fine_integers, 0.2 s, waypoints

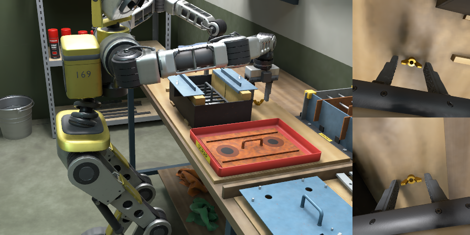R 550 -68 37, 0 0 -100, 100 -1 0, 52. L 466 165 38, 0 0 -100, -100 2 0, 52. Base. Camera -150 -1295 601, 27 86 -43, 96 -29 2
54998,-6823,3723,-22342,-22060,-60,5170,46576,16451,3812,-21947,22471,-33,5170,0,0,0

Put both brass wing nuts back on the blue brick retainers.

55002,-6838,3562,-22348,-22058,-78,5170,46560,16449,3545,-21953,22461,-49,5170,5,1,3
